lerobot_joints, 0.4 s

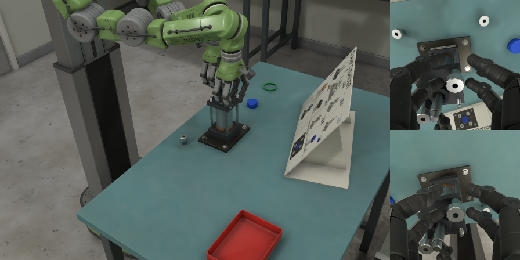R joints -17 28 50 25 133 130 -111, 617 -39 189, 0 0 -100, -16 -99 0, 27, tips 18 -23 146, 18 21 146, -18 23 147, -18 -23 146. L joints -21 6 54 59 108 161 30, 519 29 188, 0 0 -100, 16 99 0, 27, tips 19 23 146, 18 -21 146, -18 -23 146, -18 23 147. Torso joints 828. Base. Camera 1218 -994 935, -49 62 -61, 81 59 -5
{"right_j1.pos": -16.5, "right_j2.pos": 28.3, "right_j3.pos": 50.1, "right_j4.pos": 24.8, "right_j5.pos": 133.3, "right_j6.pos": 129.5, "right_j7.pos": -111.1, "right_grip.pos": 22, "right_thumb_x.pos": 18.4, "right_thumb_y.pos": -22.6, "right_thumb_z.pos": 146.1, "right_index_x.pos": 18.4, "right_index_y.pos": 20.7, "right_index_z.pos": 146.1, "right_middle_x.pos": -18.4, "right_middle_y.pos": 23.2, "right_middle_z.pos": 146.6, "right_ring_x.pos": -18.4, "right_ring_y.pos": -22.8, "right_ring_z.pos": 146.3, "left_j1.pos": -21.3, "left_j2.pos": 5.6, "left_j3.pos": 53.6, "left_j4.pos": 58.5, "left_j5.pos": 107.8, "left_j6.pos": 161.4, "left_j7.pos": 30.0, "left_grip.pos": 22, "left_thumb_x.pos": 18.6, "left_thumb_y.pos": 22.8, "left_thumb_z.pos": 146.3, "left_index_x.pos": 18.4, "left_index_y.pos": -20.5, "left_index_z.pos": 146.4, "left_middle_x.pos": -18.4, "left_middle_y.pos": -22.9, "left_middle_z.pos": 146.3, "left_ring_x.pos": -18.4, "left_ring_y.pos": 23.2, "left_ring_z.pos": 146.6, "t1.pos": 827.9, "forward.pos": 0.0, "left.pos": 0.0, "turn_left.pos": 0.0}

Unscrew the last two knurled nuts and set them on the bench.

{"right_j1.pos": -15.5, "right_j2.pos": 25.4, "right_j3.pos": 46.6, "right_j4.pos": 35.4, "right_j5.pos": 128.3, "right_j6.pos": 136.9, "right_j7.pos": -65.4, "right_grip.pos": 27, "right_thumb_x.pos": 18.4, "right_thumb_y.pos": -24.8, "right_thumb_z.pos": 146.5, "right_index_x.pos": 18.4, "right_index_y.pos": 25.0, "right_index_z.pos": 146.6, "right_middle_x.pos": -18.4, "right_middle_y.pos": 25.0, "right_middle_z.pos": 146.5, "right_ring_x.pos": -18.4, "right_ring_y.pos": -24.8, "right_ring_z.pos": 146.6, "left_j1.pos": -19.3, "left_j2.pos": 2.9, "left_j3.pos": 62.5, "left_j4.pos": 48.8, "left_j5.pos": 117.5, "left_j6.pos": 150.7, "left_j7.pos": -14.1, "left_grip.pos": 27, "left_thumb_x.pos": 18.6, "left_thumb_y.pos": 25.3, "left_thumb_z.pos": 146.7, "left_index_x.pos": 18.4, "left_index_y.pos": -24.6, "left_index_z.pos": 147.2, "left_middle_x.pos": -18.4, "left_middle_y.pos": -24.9, "left_middle_z.pos": 146.1, "left_ring_x.pos": -18.4, "left_ring_y.pos": 25.2, "left_ring_z.pos": 146.6, "t1.pos": 827.9, "forward.pos": 0.0, "left.pos": -0.1, "turn_left.pos": 0.0}
